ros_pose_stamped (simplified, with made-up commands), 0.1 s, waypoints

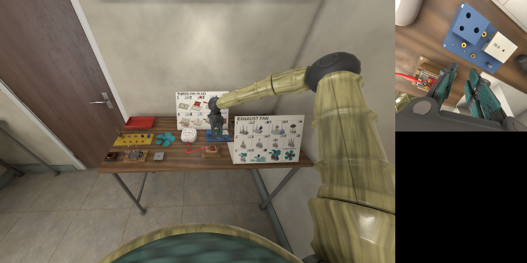R 793 -201 91, -9 -12 -99, 18 -98 10, 28. Camera 134 -8 709, 75 -7 -66, -9 -100 0
pose: {position: {x: 0.7925, y: -0.2012, z: 0.0911}, orientation: {x: 0.993, y: 0.088, z: -0.049, w: 0.056}}
gripper: {position: 0.0284}

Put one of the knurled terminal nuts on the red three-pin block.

pose: {position: {x: 0.8091, y: -0.2203, z: 0.0894}, orientation: {x: 0.953, y: 0.289, z: -0.070, w: 0.054}}
gripper: {position: 0.0298}
